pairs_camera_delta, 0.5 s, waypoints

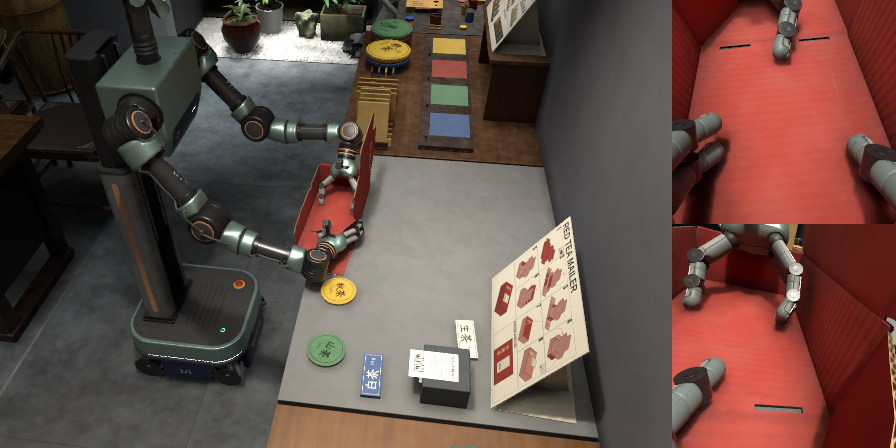R 24 8 1831, 34 -45 83, 92 -3 -40, 89, tips 0 -52 146, 12 54 147, -12 53 147. L 5 -66 1924, -19 98 -6, -94 -16 30, 90, tips 0 55 145, 12 -52 146, -12 -52 146. Base. Camera 2054, -1 -75 -67

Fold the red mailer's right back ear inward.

R: position x=-7 y=+12 z=-27 rotation rx=-1.1 ry=+0.4 rz=+1.9 grip=+14 thumb thumb_x=+0 thumb_y=-15 thumb_z=-3 index index_x=+0 index_y=-4 index_z=+0 middle middle_x=+0 middle_y=+0 middle_z=+0 | L: position x=+1 y=+12 z=+12 rotation rx=+0.6 ry=-0.1 rz=+0.1 grip=-1 thumb thumb_x=+0 thumb_y=-3 thumb_z=+1 index index_x=+0 index_y=+0 index_z=+0 middle middle_x=+0 middle_y=-3 middle_z=+1 | base forward=+0 left=+0 turn_left=+0.0
